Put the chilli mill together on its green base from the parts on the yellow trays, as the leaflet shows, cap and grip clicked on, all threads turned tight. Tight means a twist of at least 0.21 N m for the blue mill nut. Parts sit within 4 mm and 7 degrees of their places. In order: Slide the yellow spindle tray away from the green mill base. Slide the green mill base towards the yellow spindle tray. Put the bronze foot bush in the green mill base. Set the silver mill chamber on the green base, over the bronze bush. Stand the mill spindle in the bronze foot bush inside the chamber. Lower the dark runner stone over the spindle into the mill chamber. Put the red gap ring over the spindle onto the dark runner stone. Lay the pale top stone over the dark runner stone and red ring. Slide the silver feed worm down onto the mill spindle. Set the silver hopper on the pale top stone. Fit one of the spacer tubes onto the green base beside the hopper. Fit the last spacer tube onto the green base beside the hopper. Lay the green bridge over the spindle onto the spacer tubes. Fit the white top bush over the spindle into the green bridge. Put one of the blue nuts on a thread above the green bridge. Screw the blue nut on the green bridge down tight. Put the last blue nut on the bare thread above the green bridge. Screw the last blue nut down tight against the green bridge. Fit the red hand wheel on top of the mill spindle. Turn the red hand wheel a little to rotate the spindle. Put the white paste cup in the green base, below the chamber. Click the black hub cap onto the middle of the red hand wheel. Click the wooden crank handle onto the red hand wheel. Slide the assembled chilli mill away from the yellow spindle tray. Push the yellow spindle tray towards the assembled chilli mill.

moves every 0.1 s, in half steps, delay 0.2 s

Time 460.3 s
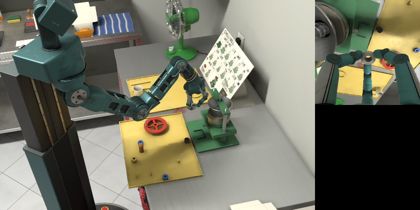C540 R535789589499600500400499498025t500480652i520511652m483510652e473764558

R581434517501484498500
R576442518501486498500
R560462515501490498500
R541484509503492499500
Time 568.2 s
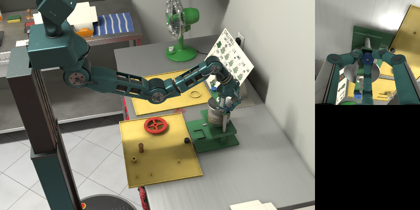C540 R567784572500600500400500506022t500481652i516509653m482510653e489751563

R500498500500570500500
R500498502500590500500
R500498502500592500500
R500498502498578498500t500521488i473485481m529483480
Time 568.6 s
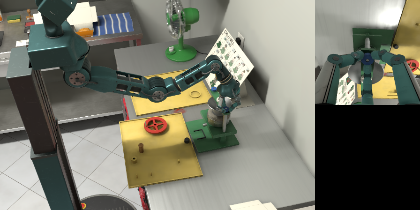C540 R567785571499600500408499538020t500482652i515509652m483510652e490747566

R502498502498564498500t500523487i470483478m532481477
R502498502500558500500t500525485i468482475m535480473
R502498502500544500500i468482475
Ri468482475
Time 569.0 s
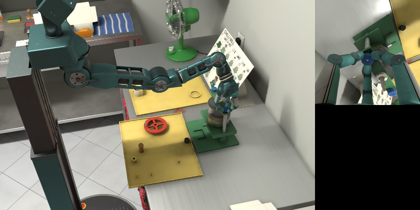C540 R567785571500600500439500579019t500483651i515509652m483510652e494735570

Ri468482475m534480474
R502498502500502500500
hold
hold
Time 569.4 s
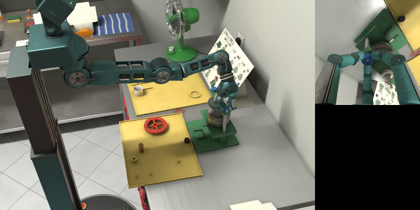C540 R567785571499600500451500587019t500483651i515509652m483510652e495730571

Rt500523487i469483477m533481476
Rt500512494i484491491m518490491
Rt500499500i499500500m501500500
Ri501500500m499500500
Rt500499500i501501500m499501500
Rt500498499i501500499m499501499
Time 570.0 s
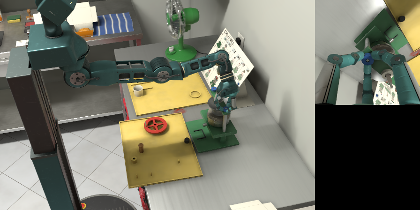C540 R567784571499600500451500587022t500482651i516509653m481511653e495729571

Rt500497499i501501499m498501499
R500500502t500494500i504502499m497502499
Rt500495501i505503499m498501500
Ri504502500
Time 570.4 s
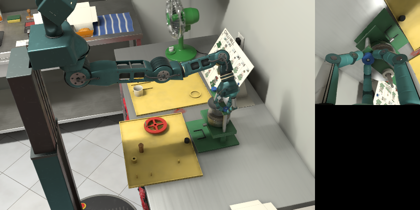C540 R567784571499600500451500587027t500479651i519511652m480512652e495729571

R500500500t500498501
R500500500500486500500i500500501
R500500500500462500500
R498502500500446500500
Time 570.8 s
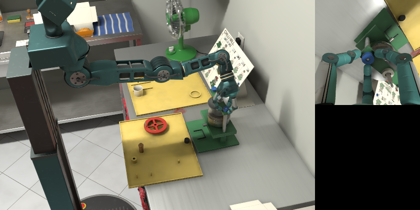C540 R567784572499600500451500587035t500475652i523513652m478513652e494730571

R500500498500432500500
R500500498500420500500
R500500498500410500500
R500500498500408500500
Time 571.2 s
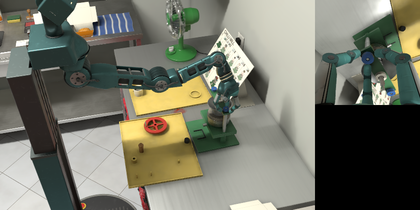C540 R567784572499600500420500560035t500474652i523513653m478513652e491745568

R500500498500426500500
R500500498502462498500
R500500500
R500500500500500500500
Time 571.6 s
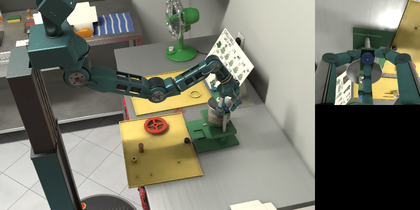C540 R567784572500600499400500508035t500474652i523513653m478513652e489751563

Rt500504500i496497500m504498500
hold
Rt500504500i495497500m504498500
Rt500504500i495497500m504498500
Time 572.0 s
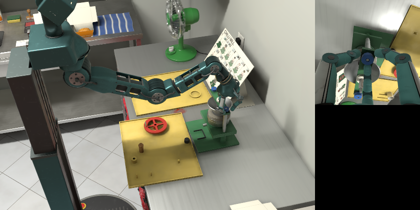C540 R567784572500600499400500506031t500476652i521512653m480512652e489751563

Rt500504500i495497500m500500501
Rt500504501i495497500m499500500
Rt500509496i487493493m514492493
Rt500517491i477487485m525486485
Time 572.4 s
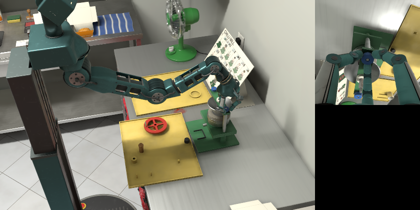C540 R567784572500600499400500507024t500480653i517510653m481511653e489751563

R500502502500520500500t500519489i475486482m527484483
R500500502500554500500t500518490i476487484
R500498502500582500500t500519489i474485481m529483481
R500498504500592500500t500521487i471484478m532481477
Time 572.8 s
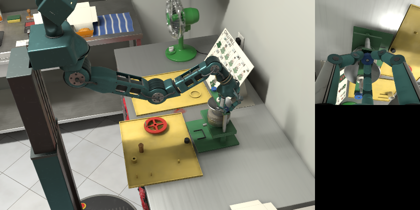C540 R567785571500600500401500516020t500483651i515508652m482510652e489750564

R502498504500588500500t500523485i469483475m535480473
R502498504500574498500t500523486i469483475
R502498504498564498500i469483475m534480474
R504498504498554498500i469483476
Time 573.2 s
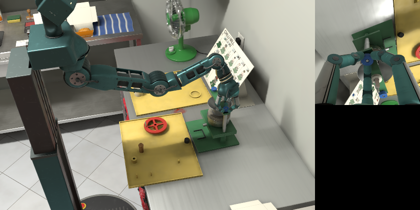C540 R567785571499600500427499568019t500484650i514508652m482511652e492740569

R504498504500536500500t500522487i469484476
Ri469484476
R506498504i469484476m535480474
Ri468484476
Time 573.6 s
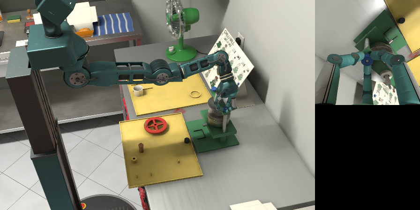C540 R566785571499600500450499586020t500483651i514508651m482511652e495730571

Ri468484476m535480474
Rt500518491i476488485m525486484
Rt500506498i493496497m507496497
R504498498500502498500t500500499i501500500m499501500
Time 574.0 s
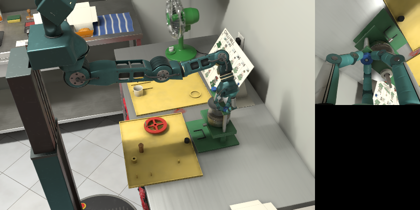C540 R566785572499600500450499587020t500481651i514508651m484510652e495729571

Rt500499500m498501500
Rt500499499i501501499m498501499
R504500500t500498500m498501500
R502500500t500497500i502501499m497502500
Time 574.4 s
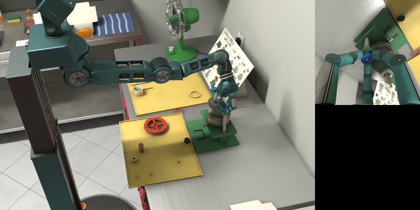C540 R567784572499600500451500587025t500479651i517510652m481511652e495730571

Rt500498500
hold
hold
hold
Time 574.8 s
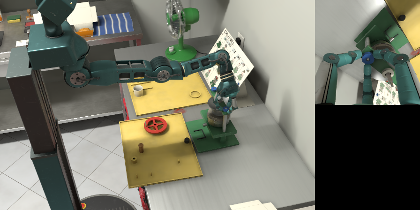C540 R567784572500600500451500587031t500477651i520511652m478513652e495729571

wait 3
R498500502
hold
Rt500499501i502501501
Rt500498501i503502501
Rt500498501
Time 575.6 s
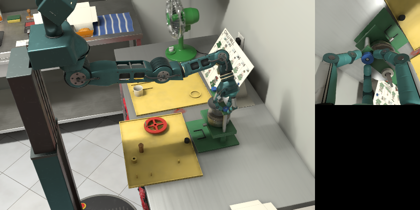C540 R567784572500600500451500587031t500477651i520511651m478513652e495730571

hold
R500484500t500498500
R500460500
R488454504500498500500t500493500i505503500m495503500
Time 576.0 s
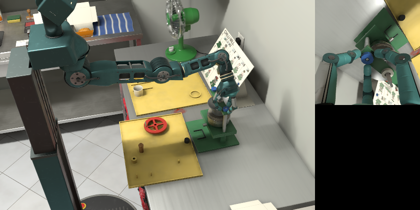C540 R567784572499600500451500587034t500475652i522513652m478513652e495730571

R470472510500496500500t500488500i510506500m490506500
R456490514500494500500t500484500i514508500m486508500
R454492514500492498500t500483500i516509500m484509500
R446498516500490498500t500483500i516509500m484509500
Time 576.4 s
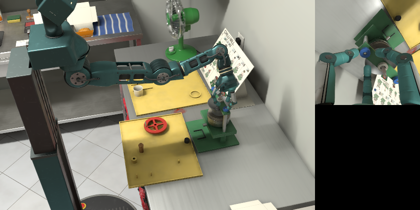C540 R563777573500600500450500586050t500465652i528516652m471516652e492739572

R428514520500488494500t500483500i517510500m483510500
R412526524502486492500t500482500i517510500m483510500
R402534524502484490500t500482500i516510500m484509500
R396538526502482488500t500486500i515508499m485508499
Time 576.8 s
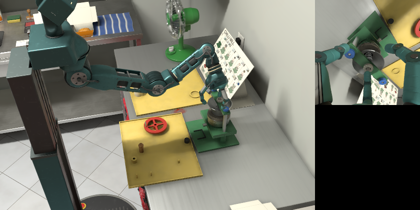C540 R551778577504600501443502582095t500444652i548528653m452528653e483758574

R392542526502478488500t500490500
R392544524502478488500m495503500
R396546522500476494500i502501500m498501500
R398550522498476500500
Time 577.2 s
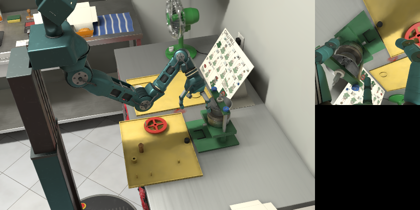C540 R530786582513599504433506574131t500426653i564537652m436537652e464778574

R402554522496474506500
R404558522496472508500
R406562524494468512500
R412566528494466514500
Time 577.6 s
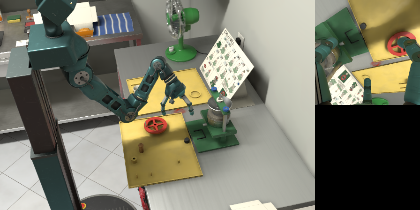C540 R509796587513599504421508561134t500425652i565538652m435538652e446790571

R422570532494464514500
R432572536494464512500
R448572542494464510500
R460572546496464506500
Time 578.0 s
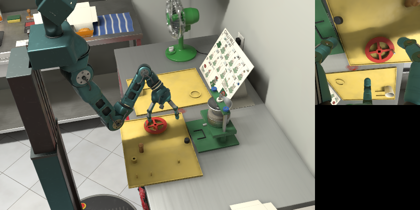C540 R491810592504600502408503539134t500425652i565538652m435538652e432796566

R476564538500472504500
R488554526502482502500
R496530514502492500500
R500510506
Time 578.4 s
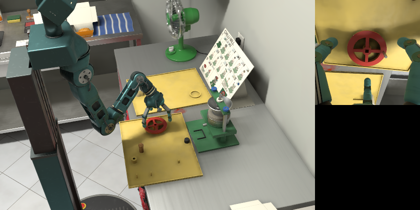C540 R483824601499600499402500518134t500425652i565538652m435538652e425798563

hold
hold
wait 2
R500500498
hold
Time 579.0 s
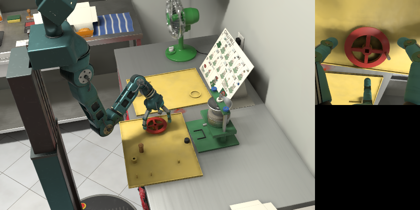C540 R483826602500600500401500516134t500425652i565538652m435538652e425798562

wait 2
R502514500
R502526500
R502532500
R502528500
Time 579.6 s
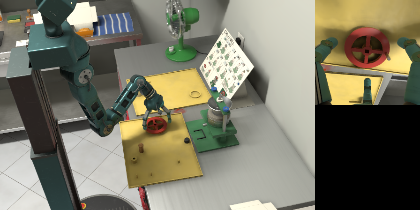C540 R483828602500600500401500516134t500425652i565538652m435538652e424798561

R500528500
R500526500
R500516500
R500506500
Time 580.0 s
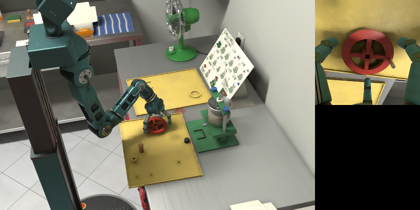C540 R484834602500600500401500516134t500425652i565538652m435538652e423798560

hold
Rt500504500i497498500m503499500
Rt500507500i495497500m504497500
Rt500506500
Rt500503500i495497500m504497500
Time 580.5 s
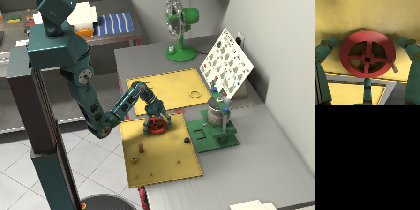C540 R484836602500600500401500516131t500427652i564537652m436537652e422798560

Ri495497500m505497500
Rt500501500i495497500
Rt500502500i495497500m505497500
Rt500503500i499500500m505497500
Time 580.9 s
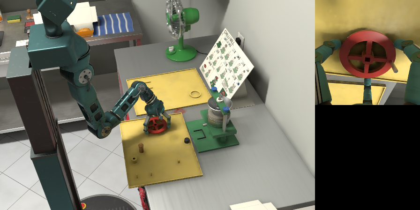C540 R484836602500600500401500516119t500431652i558533652m442534652e422798560

Rt500503500m501500500
Rt500501501i495497501m504498501
Rt500505501i488493501m510494501
Rt500510501i483490501m517491501
Rt500512500i482490500m517490500
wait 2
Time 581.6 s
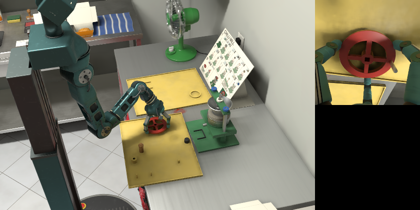C540 R484836602500600500401500516113t500434653i556532653m444532652e422798560

hold
R500476500
R502450498
R508424490500506500500
R516408480500512500500
